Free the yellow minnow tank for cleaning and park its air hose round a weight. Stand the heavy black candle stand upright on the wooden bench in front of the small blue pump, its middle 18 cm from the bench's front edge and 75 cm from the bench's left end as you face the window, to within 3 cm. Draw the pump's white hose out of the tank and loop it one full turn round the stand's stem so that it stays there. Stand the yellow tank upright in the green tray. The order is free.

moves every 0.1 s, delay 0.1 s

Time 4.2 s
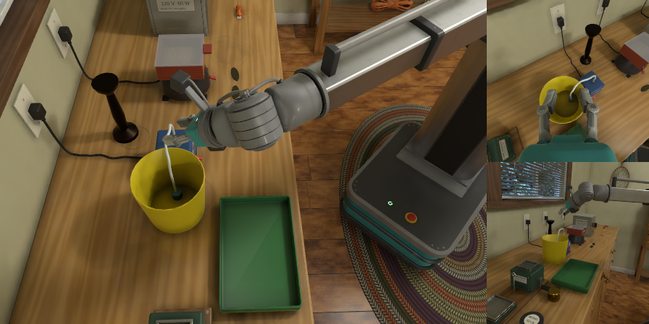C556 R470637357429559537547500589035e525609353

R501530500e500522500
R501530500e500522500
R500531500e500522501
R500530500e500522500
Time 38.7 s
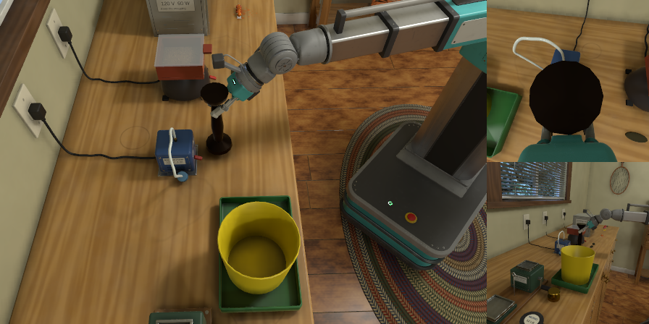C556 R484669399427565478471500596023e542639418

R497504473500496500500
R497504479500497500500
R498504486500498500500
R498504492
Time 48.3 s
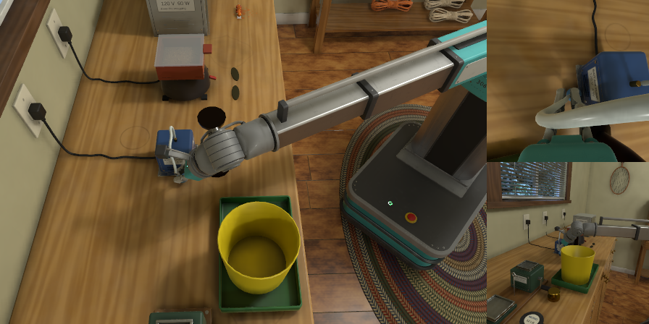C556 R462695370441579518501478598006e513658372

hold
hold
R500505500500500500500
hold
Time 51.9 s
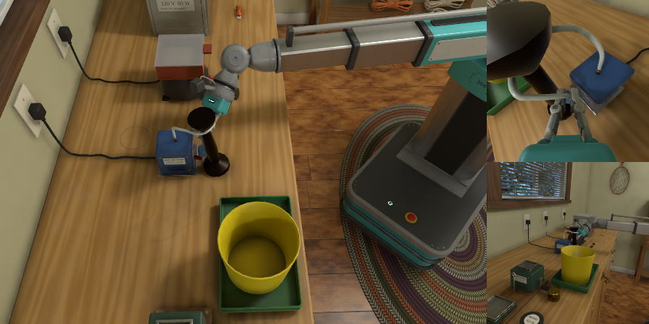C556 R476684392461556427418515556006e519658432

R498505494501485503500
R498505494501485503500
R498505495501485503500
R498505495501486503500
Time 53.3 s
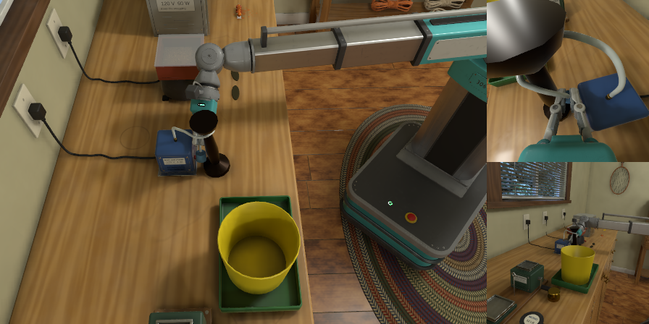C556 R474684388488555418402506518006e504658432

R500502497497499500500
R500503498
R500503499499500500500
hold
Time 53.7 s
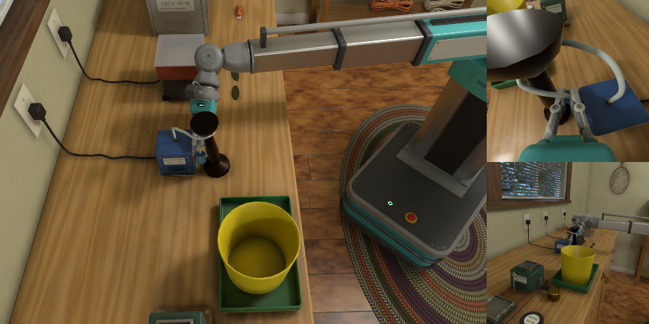C556 R474683387489553416402506517006e504658432

hold
R500505500
R500510500e500505500
R500517500e500512500
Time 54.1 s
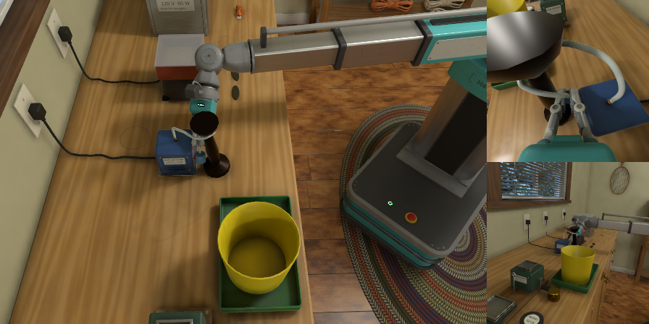C556 R474683386489553416402506517006e504658432

R500522500e500517500
R500522499e500517499
R500516499e500511499
hold
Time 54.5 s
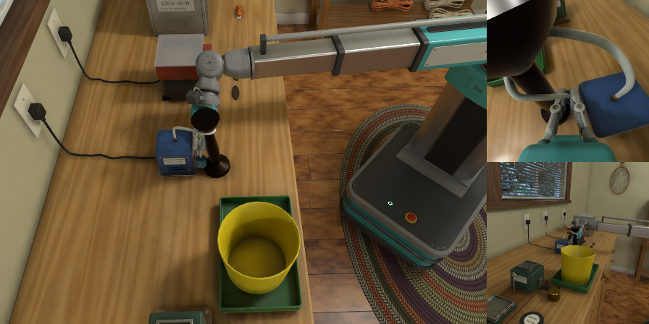C556 R474689387489552416402506517006e504664432

hold
hold
hold
hold
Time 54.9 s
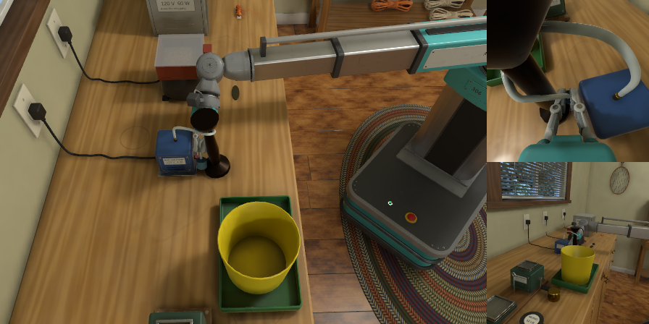C556 R474690387489553416402506517006e504665432

R500506499501500500500
R500507499
R500507500502500500500
R500507500
R500507499501500499500
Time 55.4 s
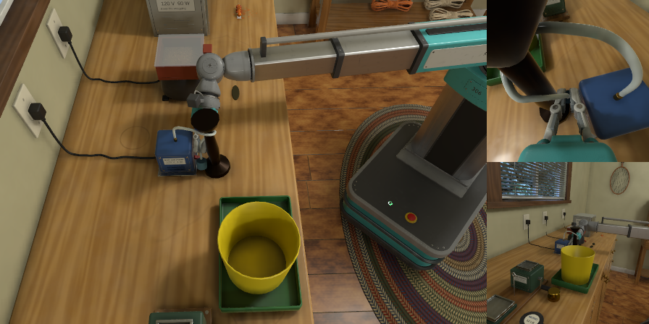C556 R474690387489554416402506517006e504665431

R499507499501500499510
R499506499501500500508
hold
hold
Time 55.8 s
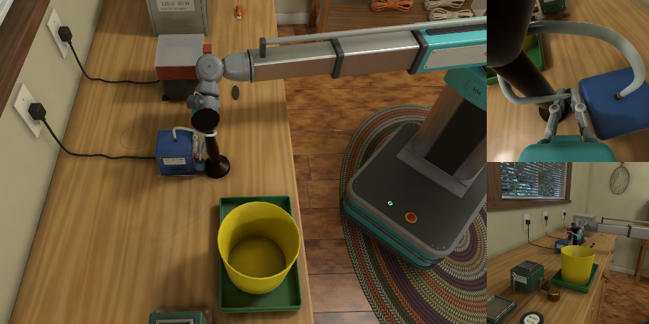C556 R474691387489555417402506517010e504665431

hold
hold
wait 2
R500505500
R500505502
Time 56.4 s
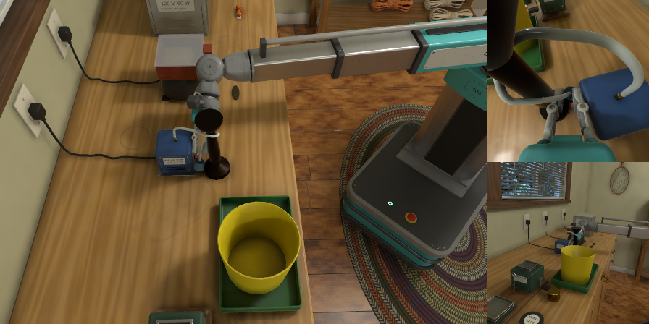C556 R474691386489555417402506517013e504665431

R500505505
R501505510
R502505513
R503505516500501501500
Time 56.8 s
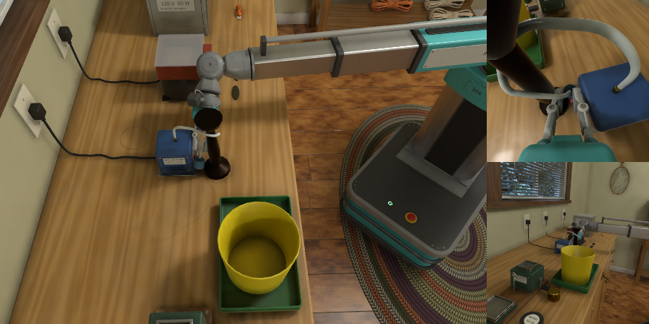C556 R474691389489555417402506517014e504665433

R505505519500502502500
R507505522501504504500
R509505522502506506500
R512505523503508508500
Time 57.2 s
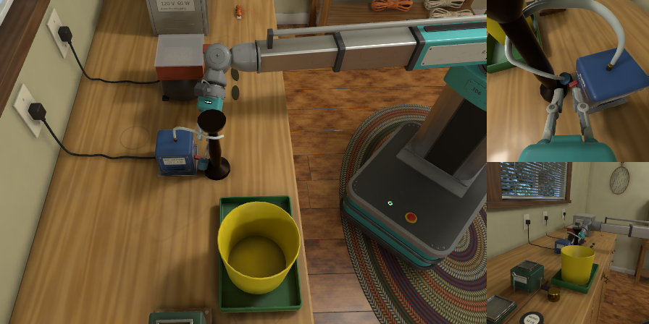C556 R477691398483555419402501522014e508665440

R514506522503511507540
R516506519502513504540
R518506514502514501540
R518507511500516498537
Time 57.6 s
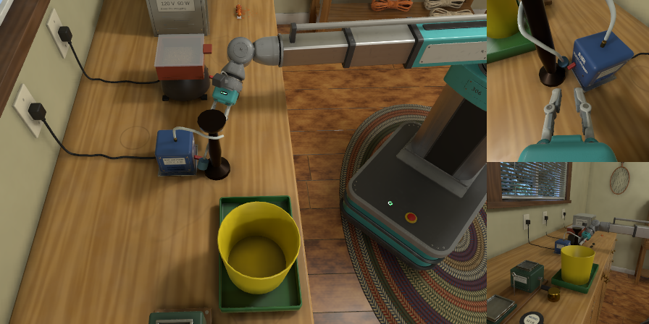C556 R482691406467556424407493535020e522665446

R518507508499517496500
R517507506499515496500
R515506505499513496500
R510506503499509497500
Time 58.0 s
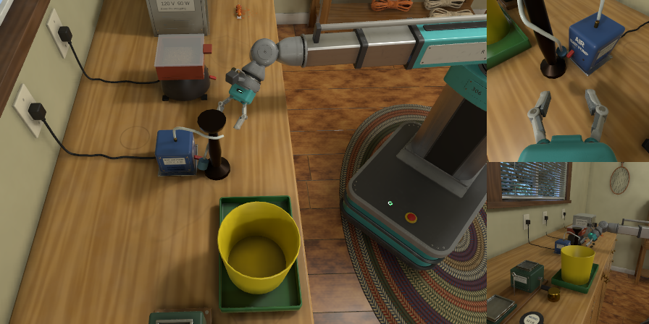C556 R490692410452558434418498558056e537665445

R506505502499506498500
hold
hold
hold
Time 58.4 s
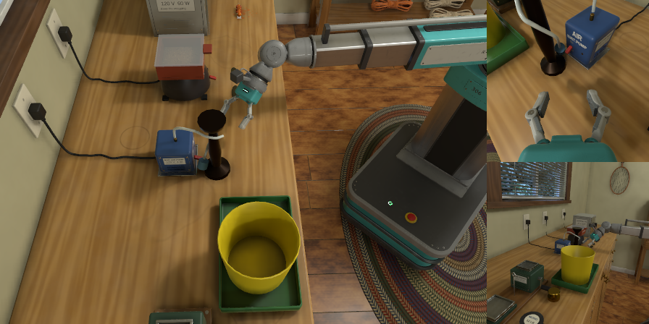C556 R493693411448558438423500564057e542665444

R500505500
hold
hold
hold
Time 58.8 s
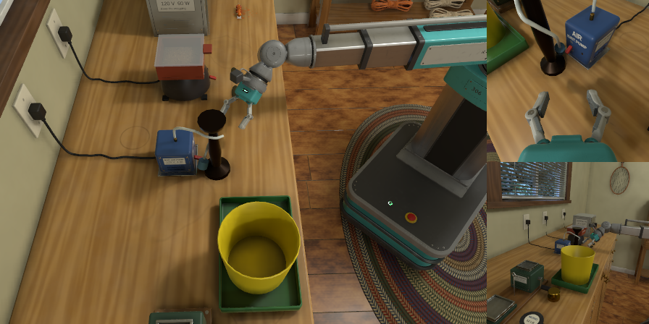C556 R493693411448559438423500564057e542665444

hold
hold
hold
hold
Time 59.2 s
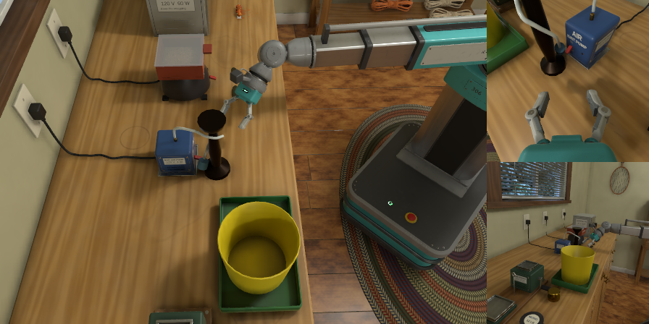C556 R493693411448559438423500564057e542665444

done
